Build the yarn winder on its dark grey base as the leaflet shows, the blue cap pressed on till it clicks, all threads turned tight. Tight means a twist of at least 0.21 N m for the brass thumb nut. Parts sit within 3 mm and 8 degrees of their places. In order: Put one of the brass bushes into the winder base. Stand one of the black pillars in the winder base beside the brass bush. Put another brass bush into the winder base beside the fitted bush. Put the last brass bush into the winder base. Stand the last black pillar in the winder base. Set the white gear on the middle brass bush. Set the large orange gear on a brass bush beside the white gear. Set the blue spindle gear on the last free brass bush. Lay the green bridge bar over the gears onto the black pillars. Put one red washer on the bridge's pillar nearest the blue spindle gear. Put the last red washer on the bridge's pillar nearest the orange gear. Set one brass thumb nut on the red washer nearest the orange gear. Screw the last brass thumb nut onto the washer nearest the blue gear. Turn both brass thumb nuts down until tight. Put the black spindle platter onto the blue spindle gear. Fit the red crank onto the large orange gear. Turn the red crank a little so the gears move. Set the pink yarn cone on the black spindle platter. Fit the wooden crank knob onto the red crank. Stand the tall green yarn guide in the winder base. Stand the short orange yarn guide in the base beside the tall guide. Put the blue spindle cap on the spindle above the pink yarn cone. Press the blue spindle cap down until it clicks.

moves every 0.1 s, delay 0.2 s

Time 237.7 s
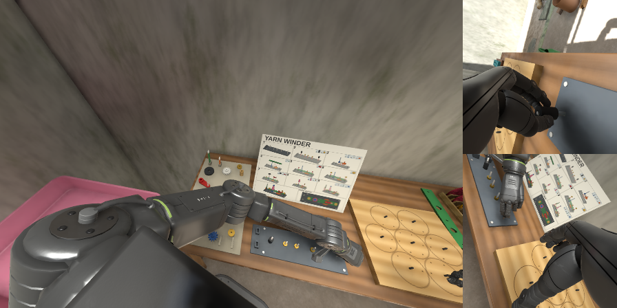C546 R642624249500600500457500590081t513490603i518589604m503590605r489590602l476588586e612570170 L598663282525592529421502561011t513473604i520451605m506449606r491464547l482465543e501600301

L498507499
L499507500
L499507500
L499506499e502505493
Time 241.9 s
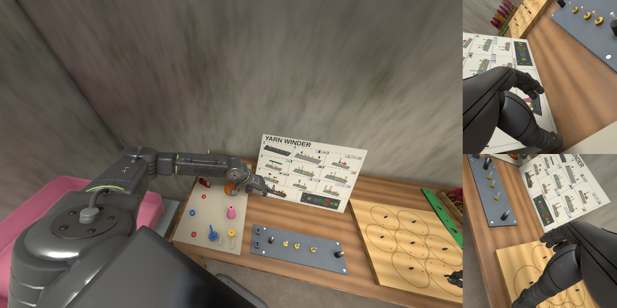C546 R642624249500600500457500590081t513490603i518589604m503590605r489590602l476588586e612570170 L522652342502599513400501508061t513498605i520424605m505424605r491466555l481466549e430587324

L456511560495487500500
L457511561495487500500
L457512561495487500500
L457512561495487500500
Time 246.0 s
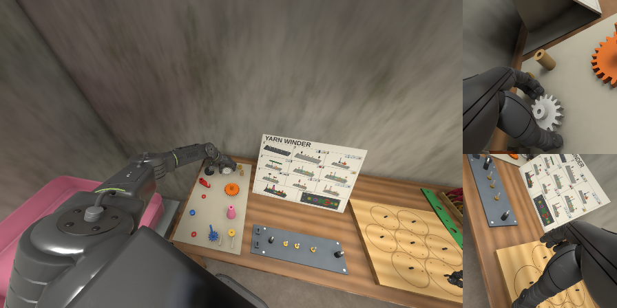C546 R642624249500600500457500590081t513490603i518589604m503590605r489590602l476588586e612570170 L494671384500600501405500470061t513498605i520424605m505424605r491466555l481466549e436593323

hold
hold
hold
Lt500495500i500505500m500505500l501501501
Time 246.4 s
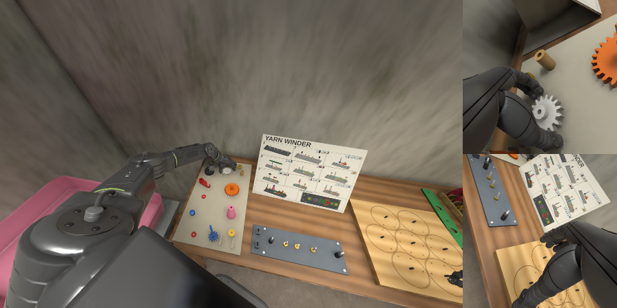C546 R642624249500600500457500590081t513490603i518589604m503590605r489590602l476588586e612570170 L494671383500600501405500470062t513498605i520424605m505424605r491466555l481466549e436593323

hold
Lt500495500i500505500
Lt500495500i500505500m500505500
Li500505500m500505500
Lt500501500i500501500m500505500
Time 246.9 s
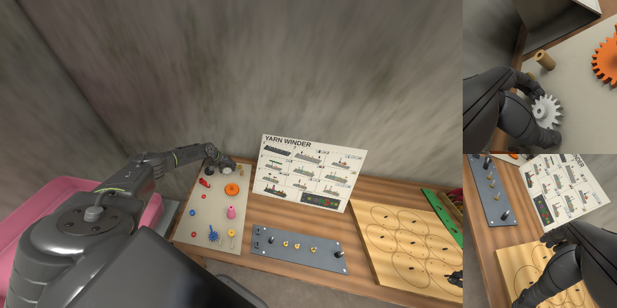C546 R642624249500600500457500590081t513490603i518589604m503590605r489590602l476588586e612570170 L494671383500600501405500470052t513493605i519429605m505428605r491466555l482467550e435593323

Lt500498500i500501500m500501500
Lt500491500i500503500m500503500r500500499l500500499
Lt501484499i500506500m500505499r500500497l500500498
Lt501483498i500507499m500507498l501500498
Li499509499m500508498l501499498
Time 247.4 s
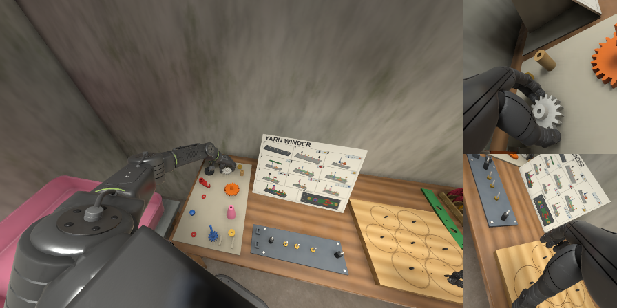C546 R642624249500600500457500590081t513490603i518589604m503590605r489590602l476588586e612570170 L494671383500600501405500470048t513491605i520431605m505430605r491466554l482467549e435593323

Lt501486498i499511499m500509499r500500498l501499498
Li499510499r500500498
Li499509499r500500498l500500498
hold
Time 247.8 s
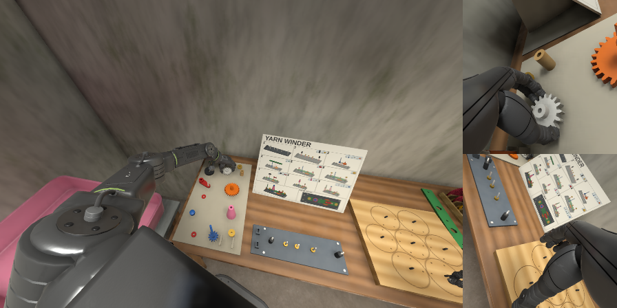C546 R642624249500600500457500590081t513490603i518589604m503590605r489590602l476588586e612570170 L494671383500600501405500470043t513489605i520435605m505431605r492466552l483466546e436593323

Lt500485498i499505499r500500498l500500498
hold
L499494499
L499482499r500499498l500499499
L505471492
L517468476
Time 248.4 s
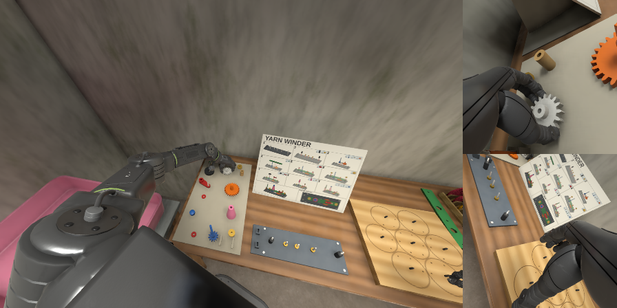C546 R642624249500600500457500590081t513490603i518589604m503590605r489590602l476588586e612570170 L494670383500600501405500470043t513489605i521435605m505431606r492466549l482466544e434592323

L528470460
L537476448499499499500
L541480443
L543482442
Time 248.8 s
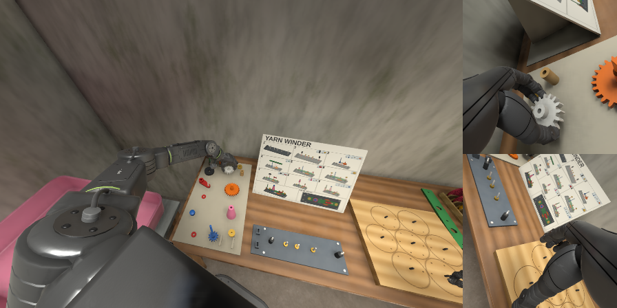C546 R642624249500600500457500590081t513490603i518589604m503590605r489590602l476588586e612570170 L499661376499600501405499470043t513489605i521435605m505431606r492465548l482465543e428586323

L543484441
L542486441e507504501
L542487440e513509501
L543489440
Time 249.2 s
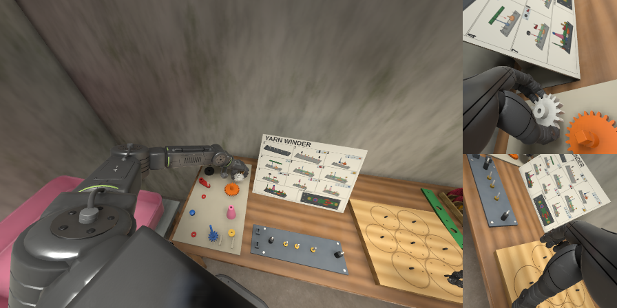C546 R642624249500600500457500590081t513490603i518589604m503590605r489590602l476588586e612570170 L512656358500600500405500470043t513489605i521435605m505431606r492465548l482465543e427585324

L543491440
L544493441500499500500
L543495441
L543497441
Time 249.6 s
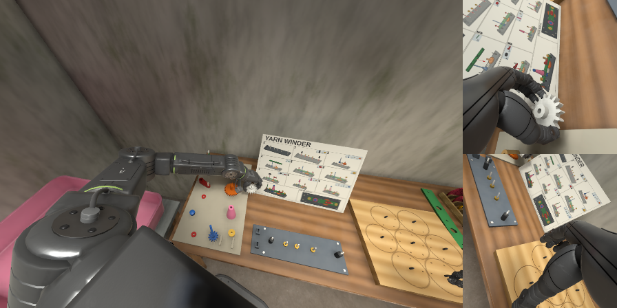C546 R642624249500600500457500590081t513490603i518589604m503590605r489590602l476588586e612570170 L526653340500600500405500469043t513489605i521435605m505431606r492465548l482465543e433590323

L543500441
L543503441e543527489
L543504440500500499500e546527486
L542506440e548526482
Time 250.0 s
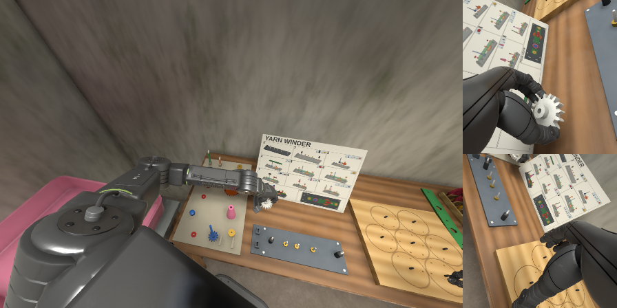C546 R642624249500600500457500590081t513490603i518589604m503590605r489590602l476588586e612570170 L539652322499600500405499469043t513489605i521435605m505431606r492465548l482465543e445599321

L542507441e550525478
L542508441e551524475
L538510447500499499500e547521474
L529516458
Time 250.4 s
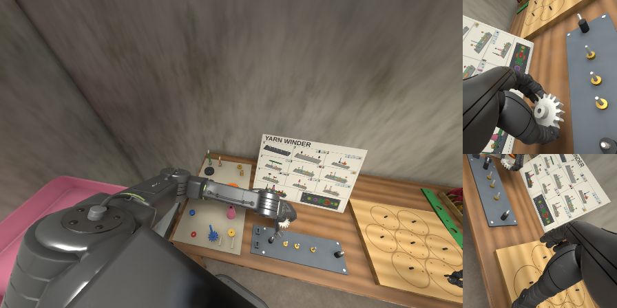C546 R642624249500600500457500590081t513490603i518589604m503590605r489590602l476588586e612570170 L553654303500600500405500469043t513489605i521435605m505431606r492465548l482465543e460607315

L519518472
L509514485
Lt500485498i498506500m501509498r500499499l500500499
hold
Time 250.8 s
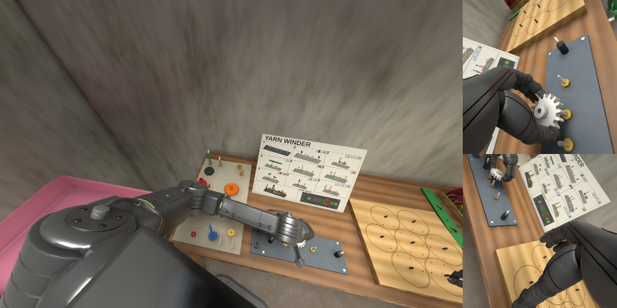C546 R642624249500600500457500590081t513490603i518589604m503590605r489590602l476588586e612570170 L562659291500600500405500468043t513489605i521435605m505431606r492465548l482465543e468612308

hold
hold
hold
hold
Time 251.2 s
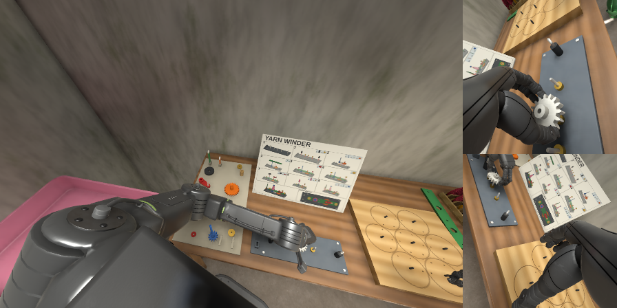C546 R642624249500600500457500590081t513490603i518589604m503590605r489590602l476588586e612570170 L563660290500600500405500468043t513489605i520435606m505431605r492464547l482465542e469612308

hold
L498499501
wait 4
L499500500500504500500
L499500500500509500500
